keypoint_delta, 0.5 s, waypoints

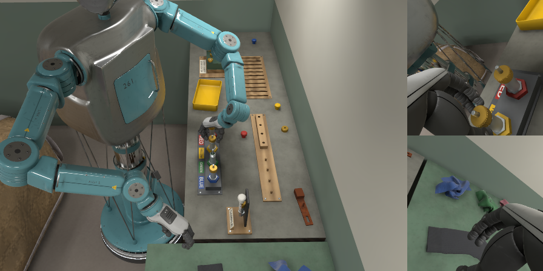R -85 937 525, 0 100 0, 87 0 -50, 42, tips 15 18 124, 24 75 126, 7 76 125. L 26 1043 1030, 0 100 0, 89 0 -45, 33, tips 14 -22 124, 25 -70 126, 6 -70 126. Base. Camera 1139, -1 71 71, 100 1 0

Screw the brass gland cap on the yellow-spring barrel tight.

R500500500496500503503500498t500500500m500500500 L500500500490500557511500447t501499500i499499500m500499500 B500500500
